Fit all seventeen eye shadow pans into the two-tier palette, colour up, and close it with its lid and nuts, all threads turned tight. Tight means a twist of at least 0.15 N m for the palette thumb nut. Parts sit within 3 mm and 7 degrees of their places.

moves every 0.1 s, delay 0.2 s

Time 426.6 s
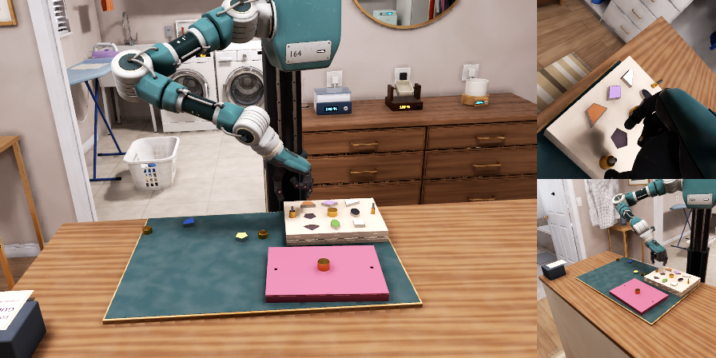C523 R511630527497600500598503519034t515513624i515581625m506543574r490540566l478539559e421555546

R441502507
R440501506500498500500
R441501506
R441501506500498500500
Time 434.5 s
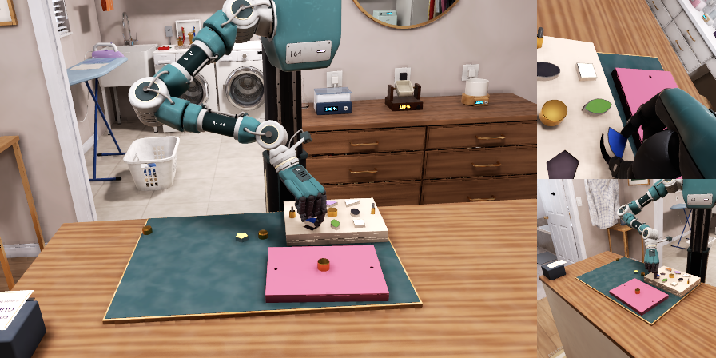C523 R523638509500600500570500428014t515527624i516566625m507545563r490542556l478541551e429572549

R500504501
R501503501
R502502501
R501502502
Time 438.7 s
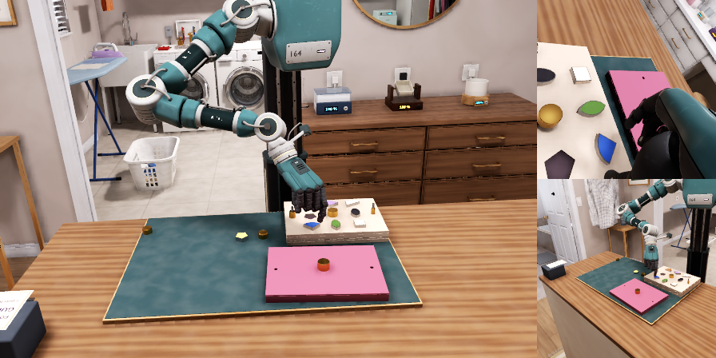C523 R522634509500600500568500427036t515512624i515582626m506544574r490540566l479539559e427571549

Rt501486499i506514499m501557538
Rt500489498m502550517
Rt500494499i503505499
Rm500510499
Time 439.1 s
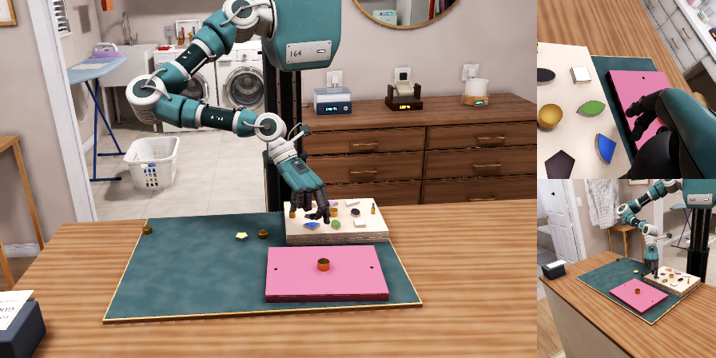C523 R522634509500600500568500427082t515494625i521601626m505580623r490540566l479539559e427571549

hold
R499498501t500507502i500494501m500494500
R496494501500502500500t500512501i500488501m500488500
R489493502500505500500t500515501m500488500
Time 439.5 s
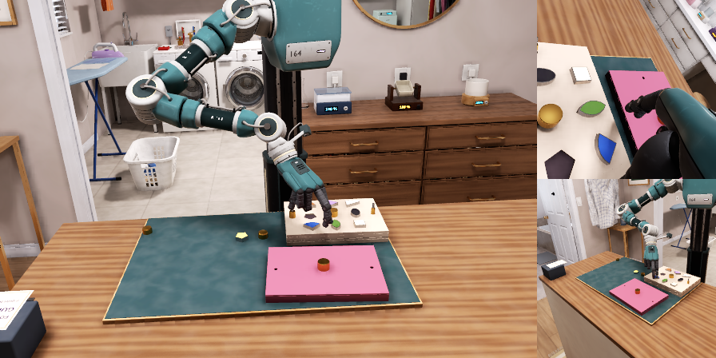C523 R522634509500600500568500427096t515488623i523605625m506606625r490540566l479539559e427571549

R481497504500509500500t500511500i501494499m500488500
R473500505500513501500t500510500i501494499m500488500
R468501505500515501500t500511500i500491499m500488500
R466501505500516500500t500505500i500490500m500495500
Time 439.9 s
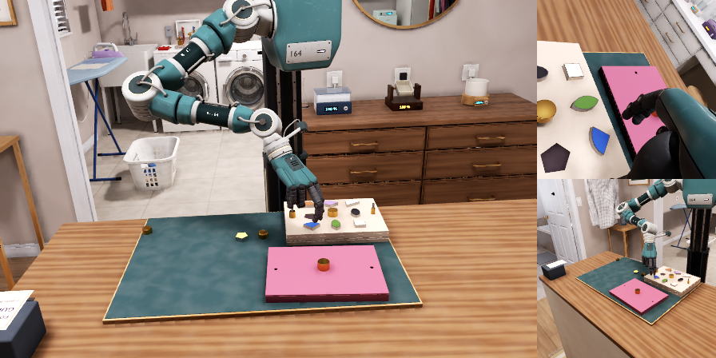C523 R517632509500600501563500422075t515503625i523592626m506593625r490540566l479539559e424569551

R465501505500516500500t500503500i500496500m500495500
R465501506500516500500t500503500i500495500e482477514
R465502506500516501500m500497500
R466504505500516501500t500500499i500499500m500499500
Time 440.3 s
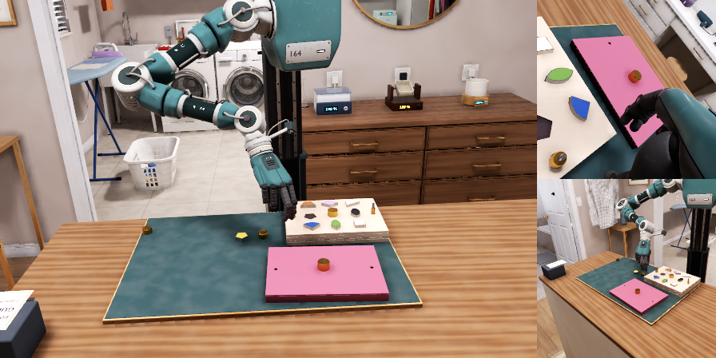C523 R503632511500600501543501410056t515511625i524582626m506582625r490540566l479539559e416563558

R467507505500516501500t500504500i500498500m500496500r500500499
R471511505500514500500t500501500i500499500m500499500r499500500
R477516504500511500500i500499500
R485518502500507500500r500500501
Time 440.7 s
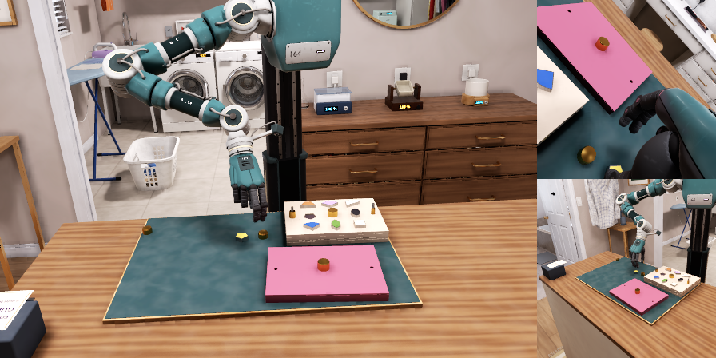C523 R488633512500600500521500402051t515513624i524580625m506579625r490540566l479539559e410556563

R492519501500504501500m500501500
R497517500
R500514500
R501509501500500500500
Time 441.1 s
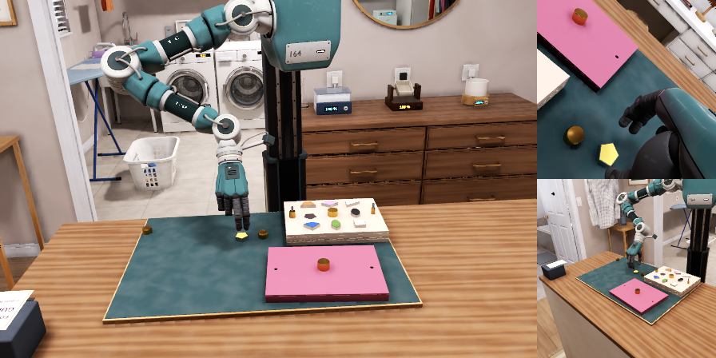C523 R481639513500600500510500400049t515515625i524579625m506579625r490540566l479539559e409556566

R501505501
hold
hold
hold
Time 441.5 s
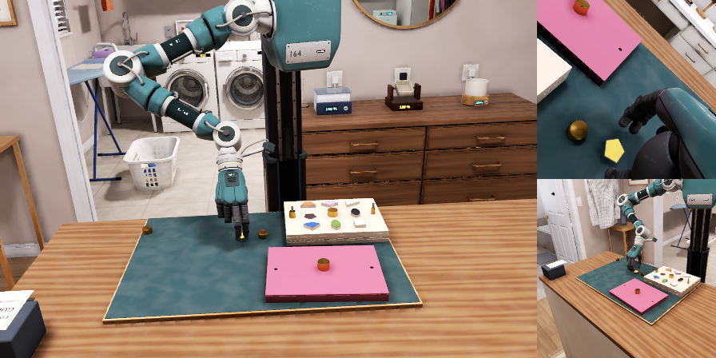C523 R480643513500600500509500400049t515515625i524579625m506579625r490540566l479539559e410558566

R500505500t500505500i500495500m500495500
R500510500
R500512500t500505500i500495500m500495500
R500512500t500505500i500495500m500495500
R501509500t500504500i500495500m500495500
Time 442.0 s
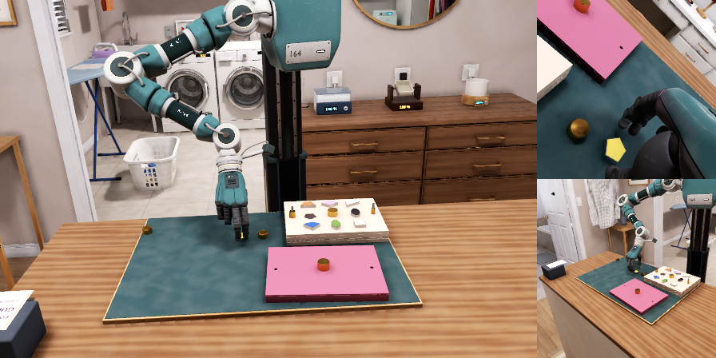C523 R480645513500600500510500400043t515518625i524575625m506575625r490540566l479539559e410559566

R501506500t500504500i500495500m500495500
Rt500505500i500495500m500495500
Rt500505500i500495500m500495500
Rt500505500i500495500m500495500
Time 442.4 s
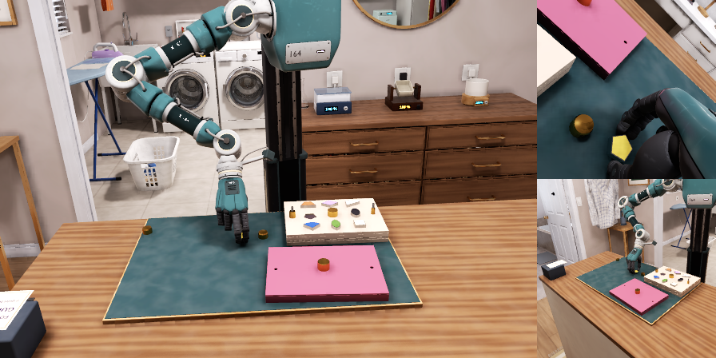C523 R480648513500600500510500400032t515523625i524569625m506570625r490540566l479539559e411561566

Rt500505500i500495500m500495500
Rt500500499i500499500m500498500
Rt500505498i500498499m500498499r500500499
Rt500510497i499496498m500497498r500500497l501501498
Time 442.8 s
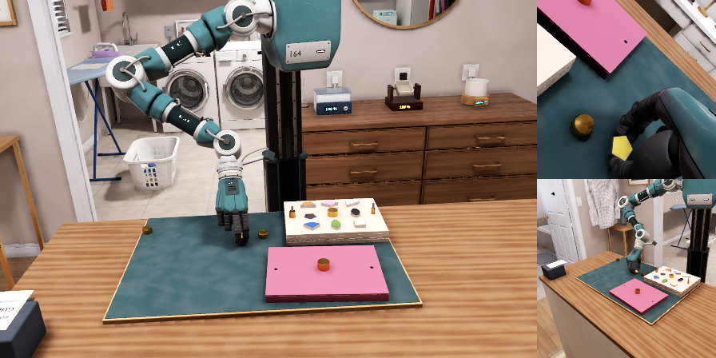C523 R480648513500600500510500400023t515527625i524565626m506565626r490540566l479539559e411561566

hold
Rt501509498r500500497l501501497
Rr500500497
Rr500500497l500500498
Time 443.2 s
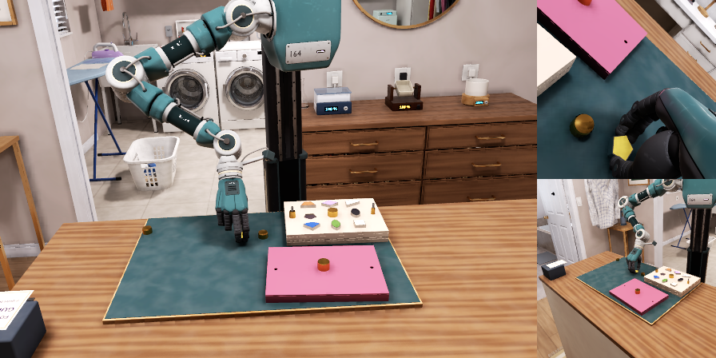C523 R480648513500600500510500400022t515528624i524564625m506564625r490540564l479539558e411561566

Rr500500497l500500498
R501500500
R501498500r500501497l500501498
R501496500
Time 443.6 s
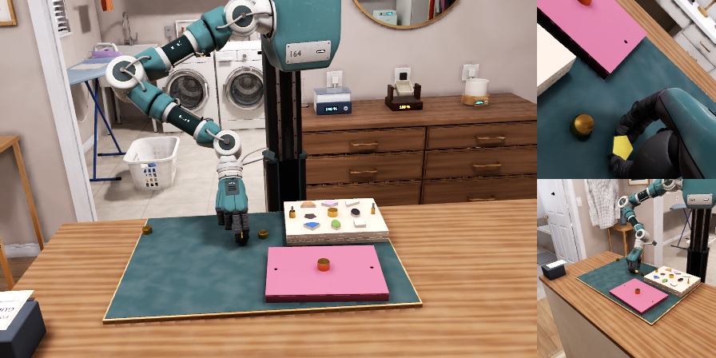C523 R480648513500600500510500400022t515528624i524564625m506564625r490540561l479540555e411561566

R500495500
R500494500r500501498l500501498
R500494500
R501496501
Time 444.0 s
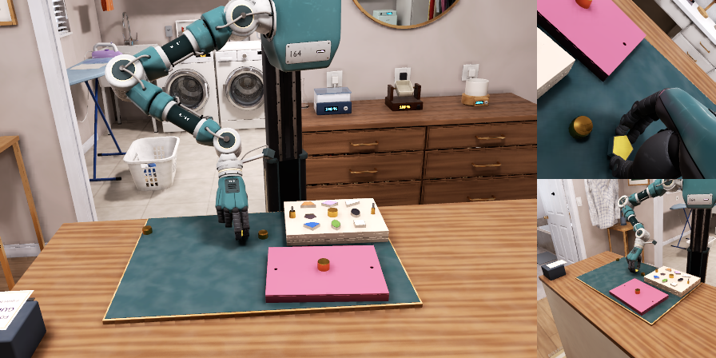C523 R480647513500600500510500400022t515528624i524564625m506564625r490541558l479541553e411560566

Rm500496498r499501499
hold
hold
R503488500
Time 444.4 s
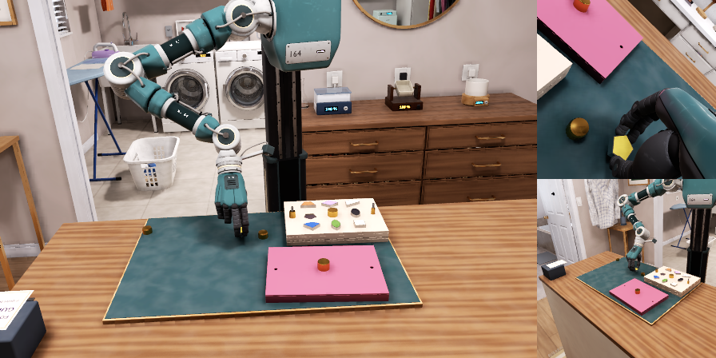C523 R480645513500600500509500400022t515528624i524564625m506564625r490542556l478542551e410559566

R507475501
R518467503
R529469507500501501500
R539477509500502501500e513519486
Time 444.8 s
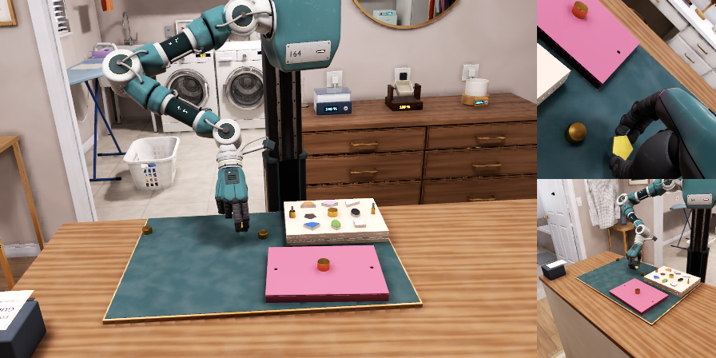C523 R481640514500600500509500400022t515528624i524564625m506564625r490542556l478542551e409556566

R544486510500503500500e521530483
R547494510500503500500e528538483
R547499510e535542484
R548502511500502501500e540542484
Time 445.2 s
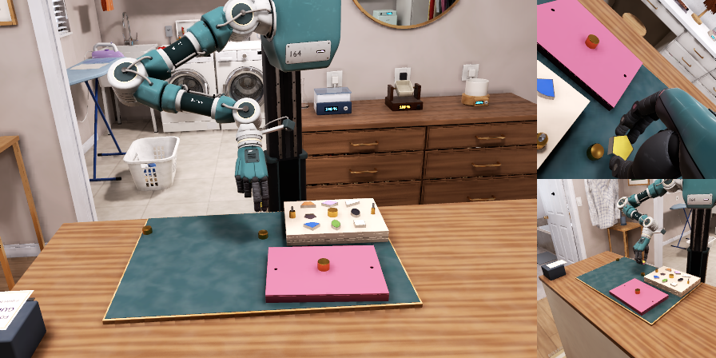C523 R495629517499600500507500400022t515528624i524564625m506564625r490542556l478542551e415564561

R547505511500503500500e543539486
R542512510499503500500
R535520508
R521524505500501500500
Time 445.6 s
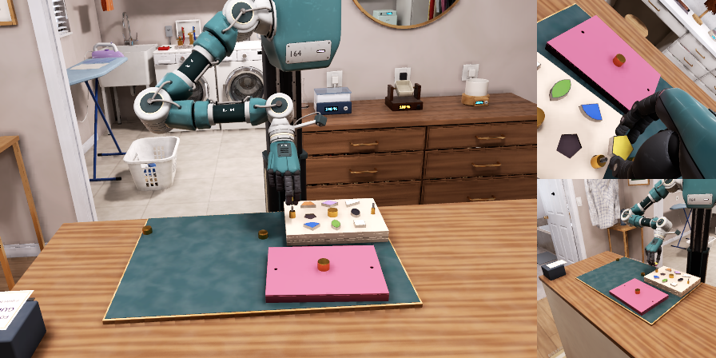C523 R515629522499600500503500400022t515528624i524564625m506564625r490542556l478542551e431582555

R508522502
R501514501
R501506501
hold
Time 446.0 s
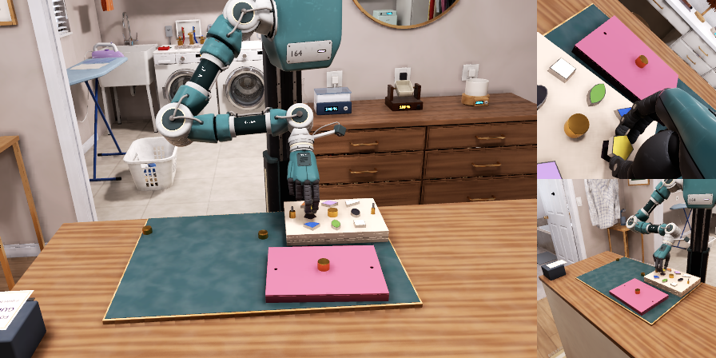C523 R524637524499600499502499400022t515528624i524564625m506564625r490542556l478542551e441591556

hold
R501503500
R501505500500501500500
R501505500
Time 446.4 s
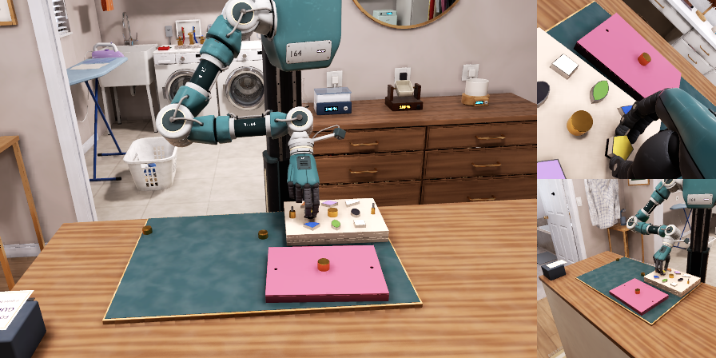C523 R524639524499600499502499400022t515528624i524564625m506564625r490542556l478542551e441591556

R502504500
hold
R501502502
R500501502
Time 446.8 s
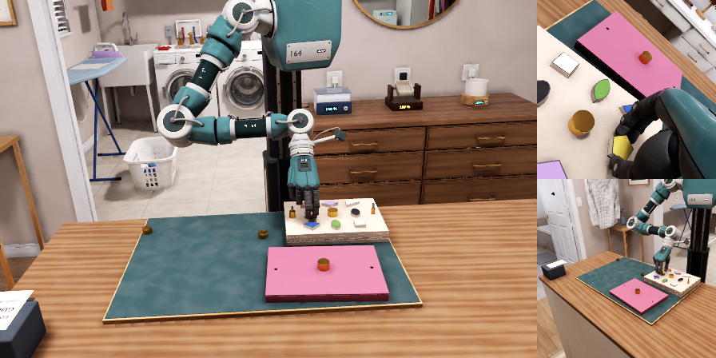C523 R525640524499600499501499400022t515528624i524564625m506564625r490542556l478542551e442592557

R499501501
R499501499
hold
hold
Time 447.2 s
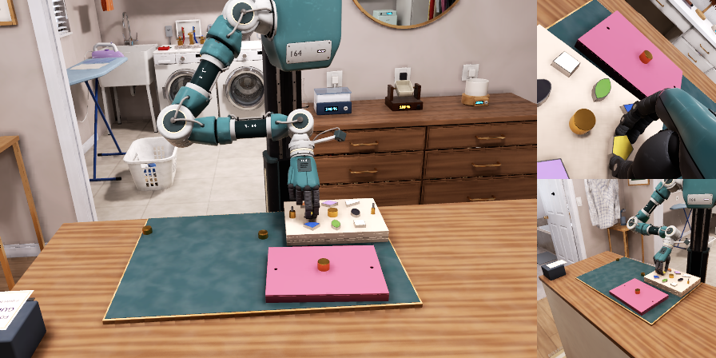C523 R524640524499600499501499400022t515528624i524564625m506564625r490542556l478542551e442592557

R502501500
hold
hold
R501501501
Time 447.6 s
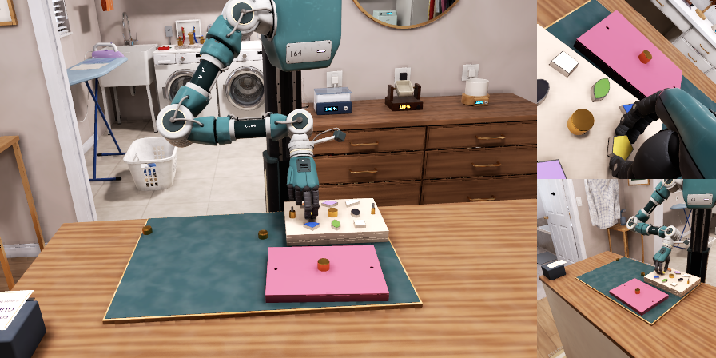C523 R524641524499600499501499400022t515528624i524564625m506564625r490542556l478542551e441592557

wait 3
Rt500504500i500498500m500498500
Rt501500500i500499500m500499500
Rt500499500i500501500m500501500
Rt500498500i500502500m500502500
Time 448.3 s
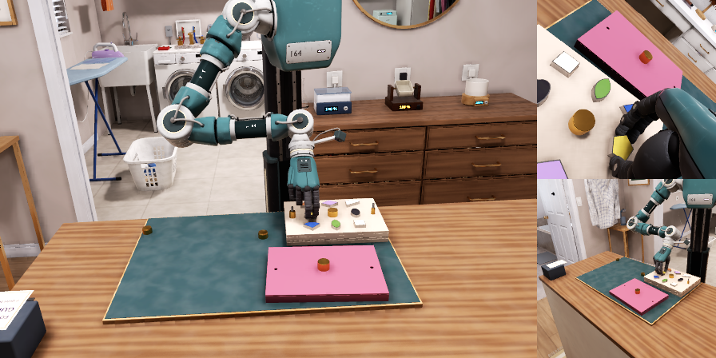C523 R524641524499600499501499400022t515528624i524564625m506564625r490542556l478542551e442592557

Rt500498500i500503500m500503500
Rt500497500i500503500m500503500
Rt500491500i500509500m500509500r500500503l500498502
Rt500489500i500511500m500511500r500499504l501497503
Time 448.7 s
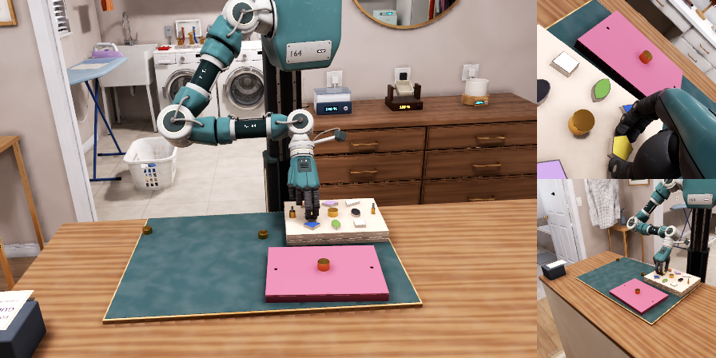C523 R524641524499600499501499400026t515526624i524567625m506566625r490542556l478542551e442592557

Rm500510500r500498508l501498505
Rt500496500i500505500
hold
Rr500500502l500500502
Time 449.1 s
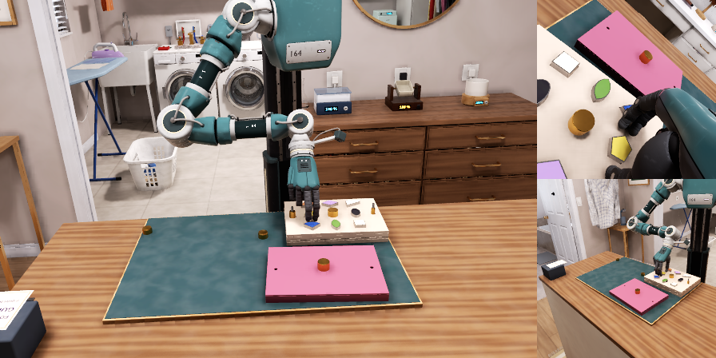C523 R524641524499600499501499400047t515516624i524577625m506577625r490541560l479539554e442592557

Rr500500502
Rl500500502
R501497500
R501492500l501500502
R500489500e499495493
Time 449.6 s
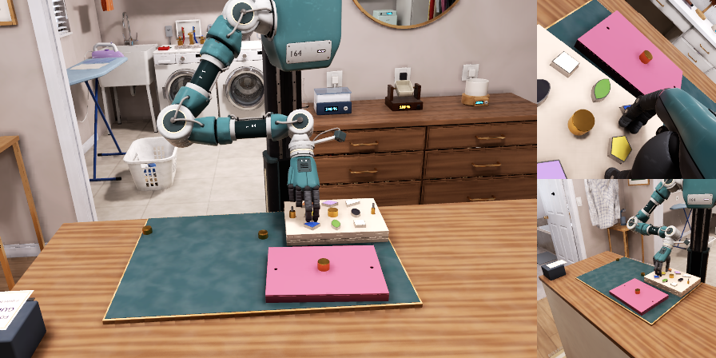C523 R524640524499600499501499400050t515514624i524579625m506579625r490540566l478539558e442592557

R500489501
R501491501
hold
hold
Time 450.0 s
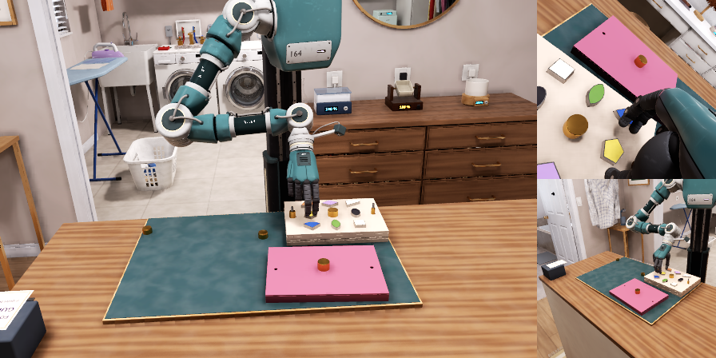C523 R524636524499600499501499400050t515514624i524579625m506579625r490540566l479539560e441591555

hold
R501493491500497500500t500502500i500499500m500499500
R501487479500495500500t500507500i499497500m500497500r500501498l500500498
R501489461500491500500t500502500i500499500m500499500r500501500l500500499
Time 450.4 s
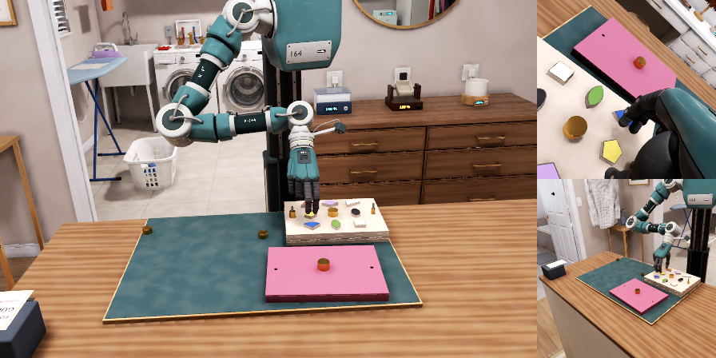C523 R524635524499600499501499400050t515514624i524579625m506579625r490540566l479539560e441591555

R501497447500487500500t500506500i500497500m500497500r500500499e494477479
R501500438500484500500t500498500i500501500m501500500r500500501l500500501e495475477
R502500437500484500500e499478478
R502500437500484500500i500501500m500501500e503482479
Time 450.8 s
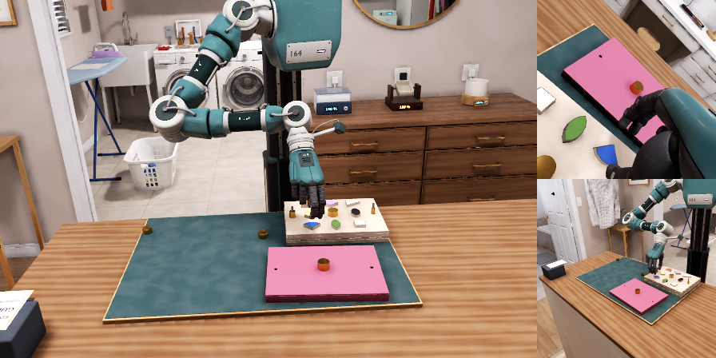C523 R525631506499600499516500401042t515519624i524576625m506577625r490540565l479539559e440584549

R502501439500484499500e506483479
R501503445499485499500e509486480
R501507454499488499500e511489483
R501513472499493500500
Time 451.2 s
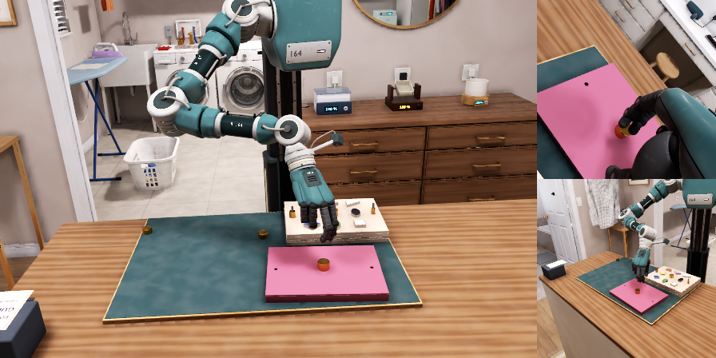C523 R526632480498600500538501408046t515517624i524578625m506577625r490540566l478539559e442577540

R501517488499497500500
R501514499
hold
R501501501500500500500
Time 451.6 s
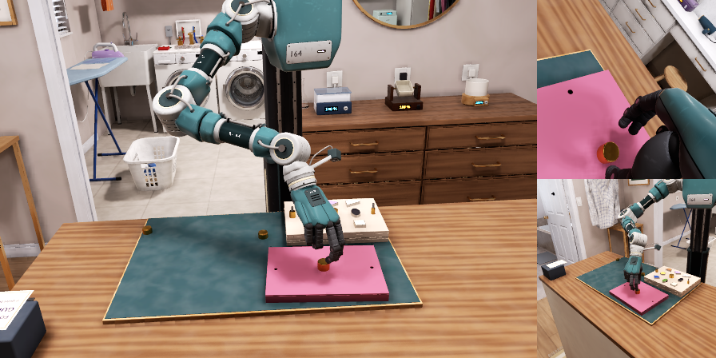C523 R526637469498600500546500411046t515517624i524577625m506577625r490540566l478539559e446575536

hold
hold
R500506501t500503500i500497500m500498500
R500511501t500505500i500495500m500495500
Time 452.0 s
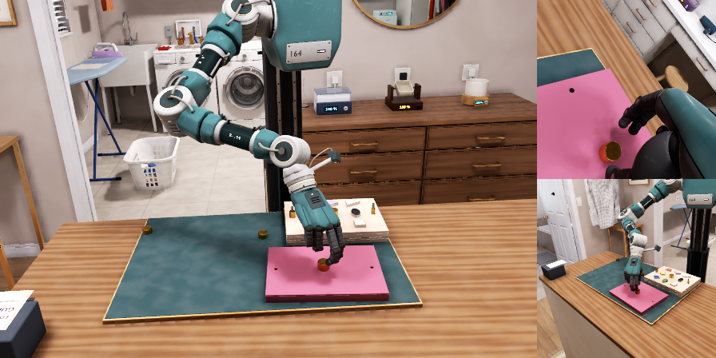C523 R526637469499600500547500411046t515517624i524577625m506577625r490540566l478539559e447576536

R500514502t500505500i500495500
R501513501t500505500i500495500m500495500
R500510501t500504500i500495500m500495500
R500506501t500504500i500495500m500495500
